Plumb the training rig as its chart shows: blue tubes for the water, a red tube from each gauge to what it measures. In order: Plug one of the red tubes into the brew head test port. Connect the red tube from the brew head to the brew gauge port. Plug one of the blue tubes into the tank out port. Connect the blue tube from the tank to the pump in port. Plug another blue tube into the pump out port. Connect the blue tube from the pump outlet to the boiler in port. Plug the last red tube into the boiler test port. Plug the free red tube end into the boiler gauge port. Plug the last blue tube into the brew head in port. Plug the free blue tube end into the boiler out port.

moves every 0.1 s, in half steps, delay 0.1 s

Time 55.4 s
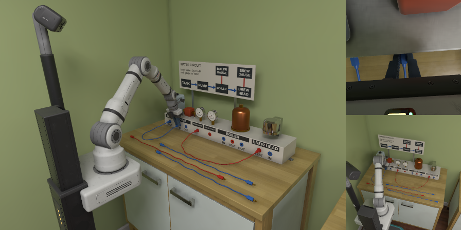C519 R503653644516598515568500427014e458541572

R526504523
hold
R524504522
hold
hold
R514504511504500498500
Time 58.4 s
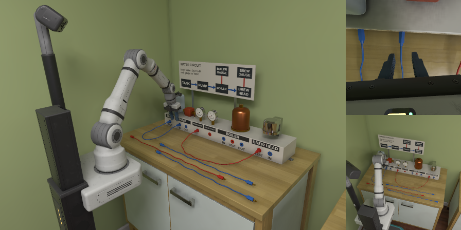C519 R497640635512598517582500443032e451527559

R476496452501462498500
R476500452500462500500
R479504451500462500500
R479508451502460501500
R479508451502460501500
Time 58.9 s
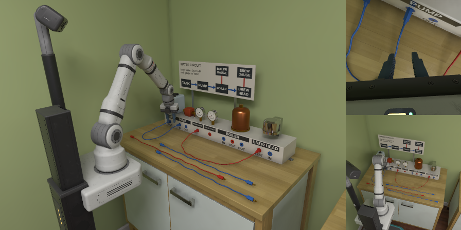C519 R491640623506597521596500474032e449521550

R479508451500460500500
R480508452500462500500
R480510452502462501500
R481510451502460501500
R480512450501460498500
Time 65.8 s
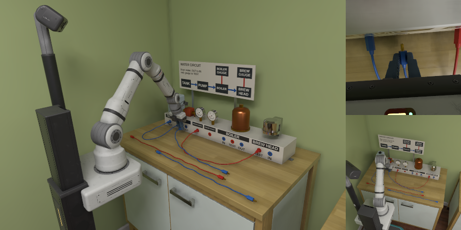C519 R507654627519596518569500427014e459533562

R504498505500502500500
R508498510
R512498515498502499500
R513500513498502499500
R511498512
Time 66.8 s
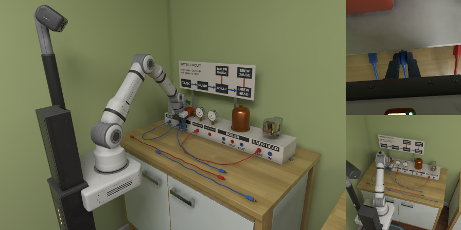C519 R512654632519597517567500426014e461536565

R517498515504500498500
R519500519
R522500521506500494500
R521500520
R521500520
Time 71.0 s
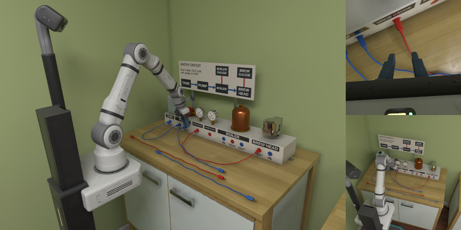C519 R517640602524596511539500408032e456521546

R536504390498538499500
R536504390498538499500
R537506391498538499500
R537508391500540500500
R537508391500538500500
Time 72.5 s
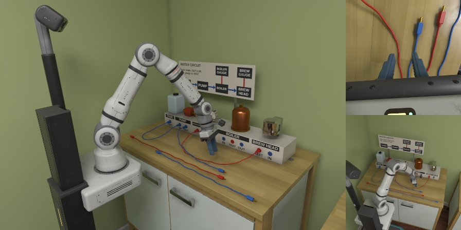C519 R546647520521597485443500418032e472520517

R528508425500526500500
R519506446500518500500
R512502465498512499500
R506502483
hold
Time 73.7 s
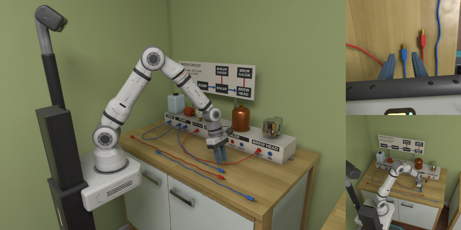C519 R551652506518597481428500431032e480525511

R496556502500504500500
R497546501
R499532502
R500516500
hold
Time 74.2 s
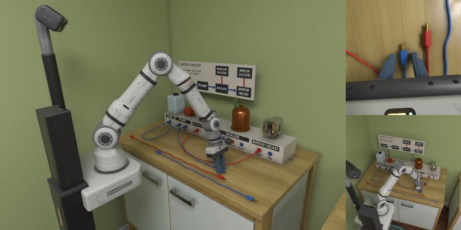C519 R551662506517597481427500432032e486530512

hold
hold
R500500500500500500468
hold
hold
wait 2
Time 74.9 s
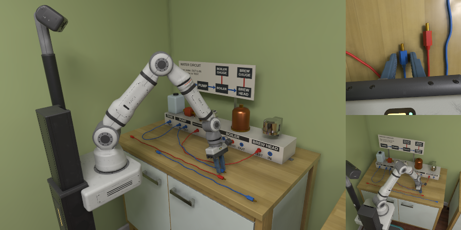C519 R551662506517597481427500432017e486530512

hold
hold
hold
R501480503500496500500
R500460507500490500500
R501446517500478500500
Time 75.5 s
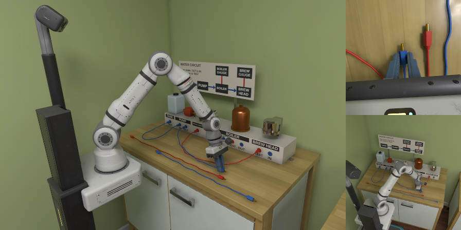C519 R551659507518597481429500430014e484528512

R500448526500468500500
R502454539500460500500
R503462549500460500500
R503474556500460500500
R502484560500460500500
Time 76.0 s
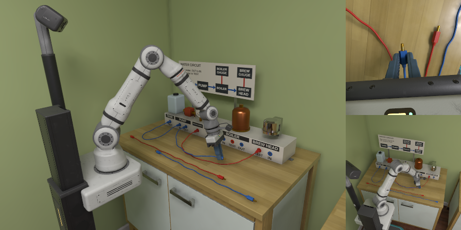C519 R551648517523597488454500411014e476523514

R500490564500458500500
R499494566502458501500
R499498563502460501500
R499502563500460500500
R499502563500458500500
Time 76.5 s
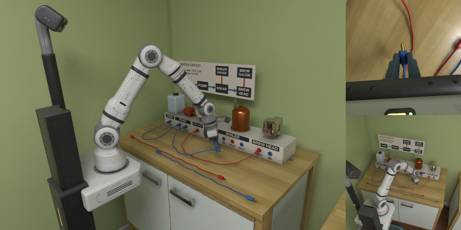C519 R551647533526597497489499401014e475522519

R499502566500458500500
R500502564502460501500
R500504564502460501500
R503506563501460498500
R506508563501460498500
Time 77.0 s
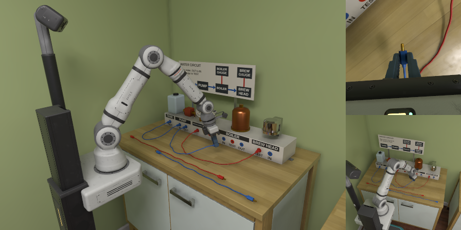C519 R551648549525597506525500403014e476524525

R510508563500458500500
R514510561500458500500
R518512558500460500500
R520514555502462501500
R521516546502464501500
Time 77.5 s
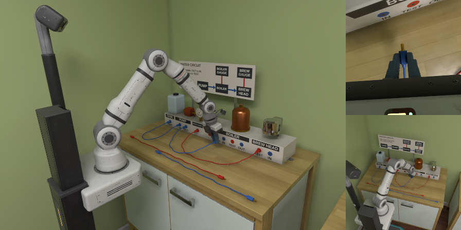C519 R555651564521597514557500418014e481530530

R522516537500470500500
R522512528500482500500
R520510522500492500500
R511508512
R505502503
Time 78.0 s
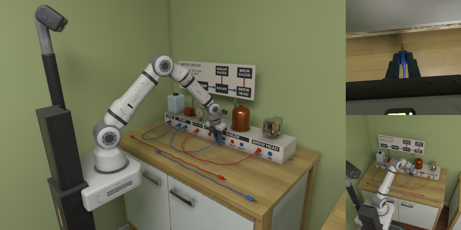C519 R560654571519597518568500427014e486535534

R500498500501500498500
hold
hold
hold
R504500505
R510500511
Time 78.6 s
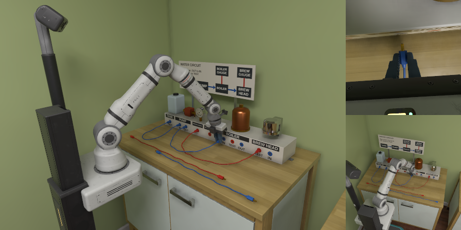C519 R560654571519596518568500427014e486535534

R513500513500498500500
R511500512
R511500512
R511500512
R511500512
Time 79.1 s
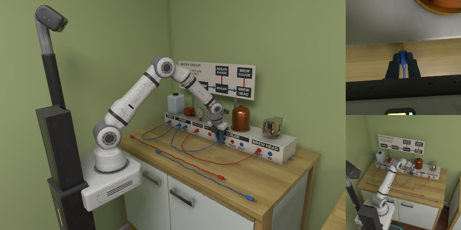C519 R563654574519596518569500427014e488537535

R511498509
R513500513501500498500
R517500515
R517500518503500495500
R519500519
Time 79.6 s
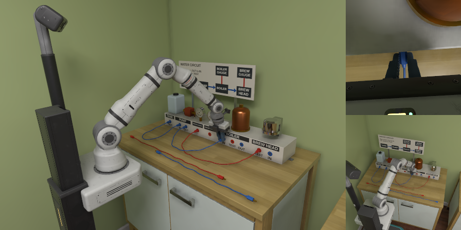C519 R565654576519597518569500427014e488539536

R523502524505500496500
R526502526506500494500
R526502526
hold
hold
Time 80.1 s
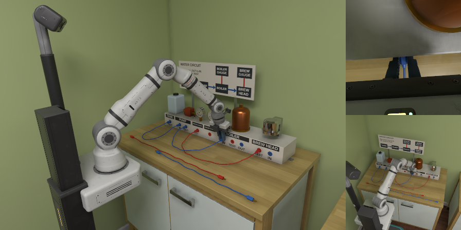C519 R566654577519597518569500427014e489540537

R511500512502500497500
R502500504501500498500
R498500499
R497500498
hold
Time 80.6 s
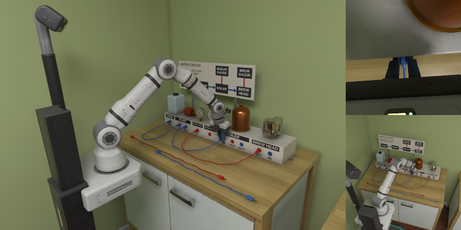C519 R566654577519596518568500427014e489539537

R498500499
hold
hold
R498500499500498500518
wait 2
R500500500500500500500
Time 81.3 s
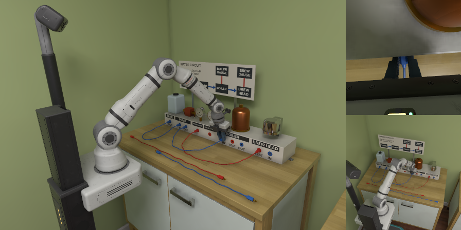C519 R566654577519596518569500428025e489539536

R500498500
hold
hold
hold
R494480494
R486458484500502500500
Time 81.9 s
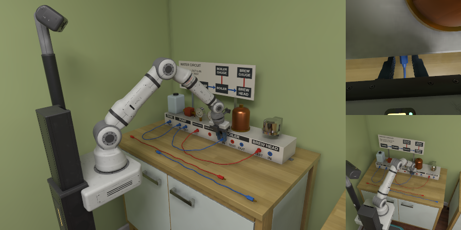C519 R566654577519596518569500427032e489539536

R479440466500510500500
R474442451500520500500
R476454440500530500500
R479470435500536500500
R481484432499538502500
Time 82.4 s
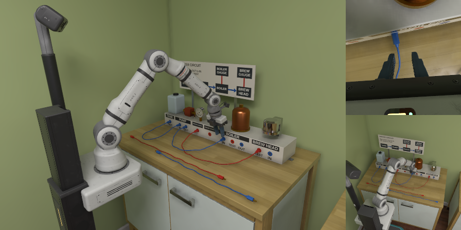C519 R560641564523596514554500416032e479527529

R484492431499540502500
R485498429500540500500
R485502429500540500500
R488504429500540500500
R488506429499538502500
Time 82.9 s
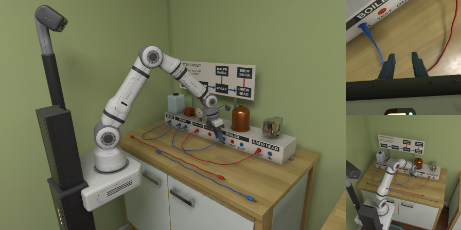C519 R556640547526596506522500402032e474523522

R488506429499538502500
R488506429500540500500
R488506429500540500500
R488508429500540500500
R488510429497540501500
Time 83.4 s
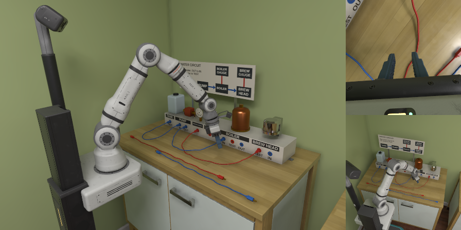C519 R553642529526597497487501401032e473521517

R488510429498540499500
R490510430500540500500
R491510428500540500500
R491512428499540502500
R490512430499538502500
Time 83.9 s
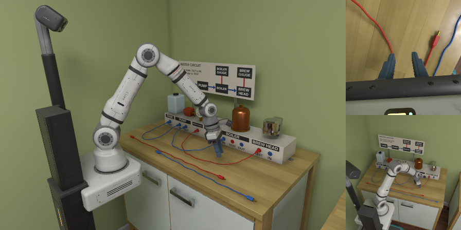C519 R550645511523597488454500411032e474521511

R488512432500538500500
R488512432500538500500
R490510440500534500500
R493508451500528500500
R494506464498520499500
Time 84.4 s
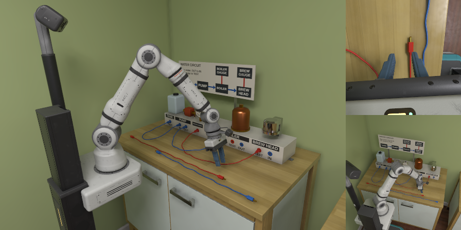C519 R548648495518597482429500429032e476522505

R495504474498514499500
R498502485
hold
hold
hold
hold
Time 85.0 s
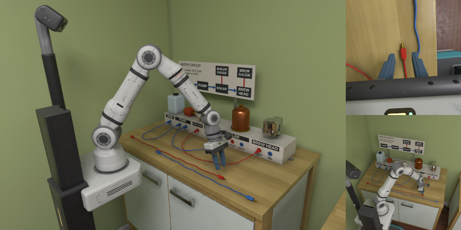C519 R547648491518596480425500434032e476522504

R499520502500498500500
R500540504500496500500
R500556504501496503500
R501556503500496500500
R500546500500496500500
R499532502
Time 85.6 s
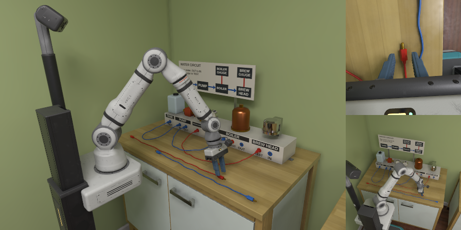C519 R547658492517597481427500432032e482526504

R500516500
hold
R498500499
hold
hold
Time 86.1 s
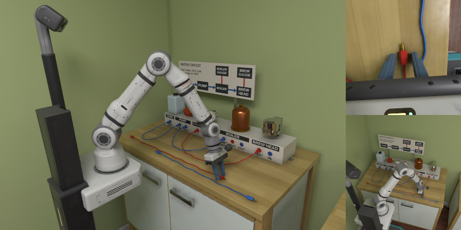C519 R547662492518597481427500431032e485529504

R500500500500500500468
hold
hold
hold
hold
R500498500
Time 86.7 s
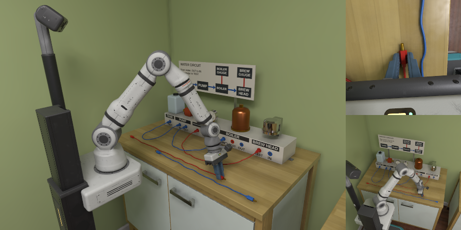C519 R547662492518597481427500431014e485529504

hold
hold
R500500500
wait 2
R501480503500496500500
R504458509500490500500
R506444518500478500500
R508446529500468500500
R512454541500462500500
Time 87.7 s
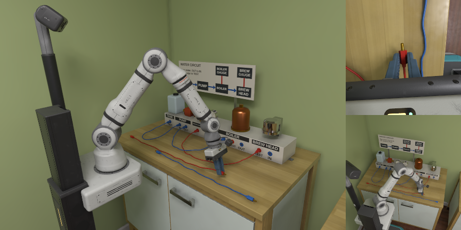C519 R548654494520597483435500424014e479524505

R512462552500460500500
R514474561500460500500
R516482564500460500500
R517492567502460501500
R514496568502458501500
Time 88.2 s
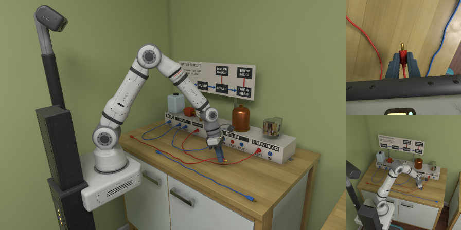C519 R552647509524597490465499406014e475522510

R513500567500458500500
R514502568501460498500
R514502568501460498500
R514502568500460500500
R515502566500460500500
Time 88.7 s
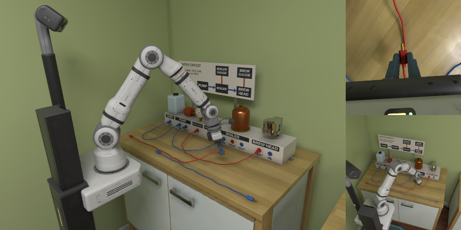C519 R555647524526597499497500400014e477523515

R515504566502460501500
R518504565502458501500
R518506565500458500500
R521510565500460500500
R525510563500460500500
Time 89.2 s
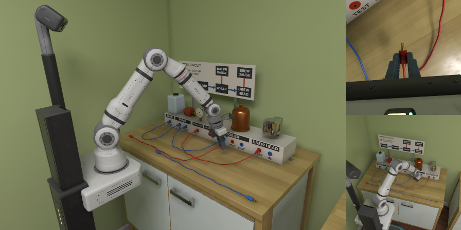C519 R559648541524597508532500405014e480527520

R527512559500460500500
R529514556501460498500
R529516549503466499500
R528516539502472501500
R524514529500482500500
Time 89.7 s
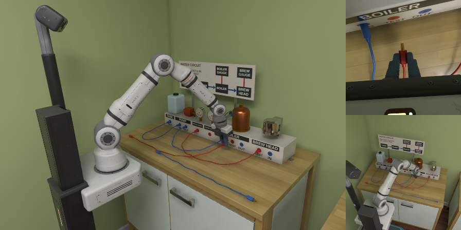C519 R566651555520597516562500421014e487534526

R520512522
R511506512501498498500
R505502503
hold
R500500500500500500500
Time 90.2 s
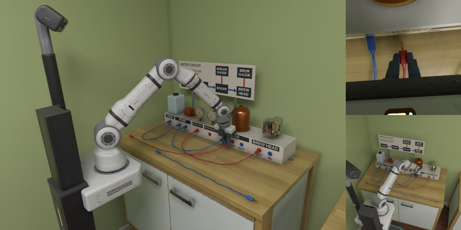C519 R570654560519596518568500427014e491538528

hold
R503500502
R507500507
R511500509
R511500512
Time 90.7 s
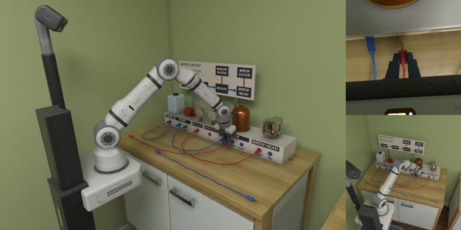C519 R571654561519596518568500427014e491539528

R511500512500498500500
R511500512
R513500510
R513498510
R513498513501500498500
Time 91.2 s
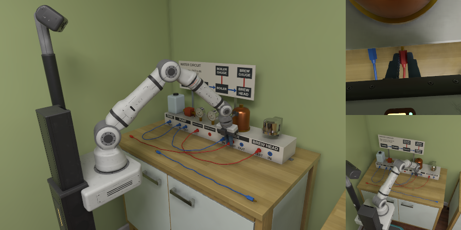C519 R574654563519597518569500427014e493541530

R515500514
R517500515502500497500
R518500516503500495500
R522500521
R526500523
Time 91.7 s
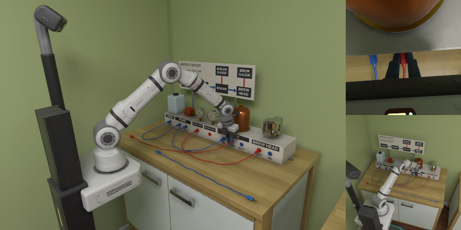C519 R575654565518597518569500428014e494543531

R524502522
R521502520506500494500
hold
hold
R511500512503500495500
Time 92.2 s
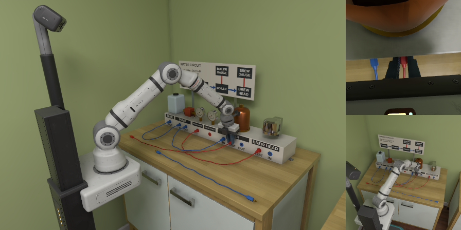C519 R576654566518597518568501427014e495544531

R505500503501500498500
R500500500
R497500498
R498500499
hold
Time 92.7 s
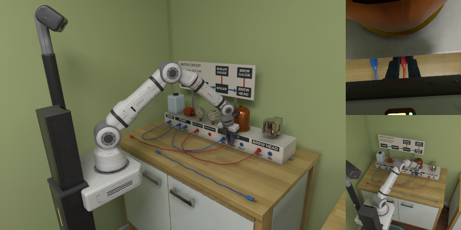C519 R576654566519596518568500427014e494543531

R500500500
hold
hold
R500500500500500500518
hold
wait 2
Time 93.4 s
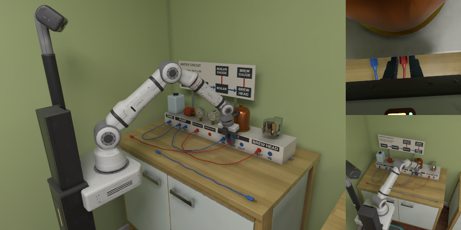C519 R576654566519597518568500427025e494543531

hold
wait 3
R493478493
R481456488500498500500
R455434489500492500500
R431432497500484500500
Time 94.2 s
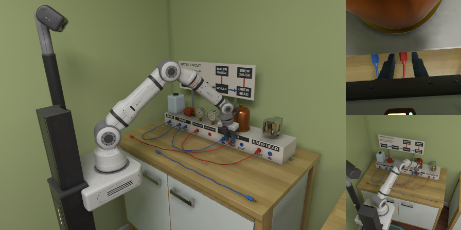C519 R574649564519596518569500428032e489537529

R410446512500476500500
R396468527500470500500
R390490537499466502500
R389500542499466502500
R388504543500466500500
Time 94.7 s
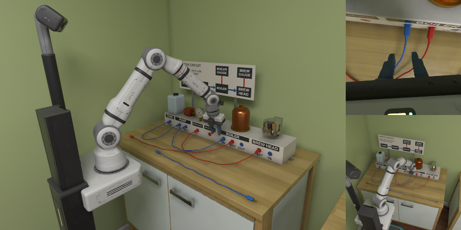C519 R550639569514596522584500446032e473524529

R390502544500466500500
R390502544500466500500
R391504543499466502500
R389506542499466502500
R388504543501466503500
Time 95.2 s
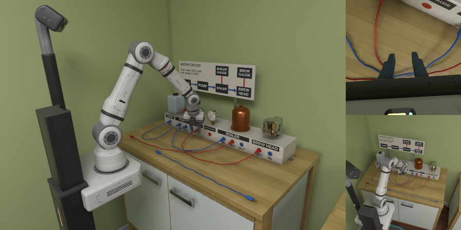C519 R524640579508597525595499470032e463518531

R390504544502466501500
R390504544502466501500
R391506545500466500500
R391508545499466502500
R390508547499466502500
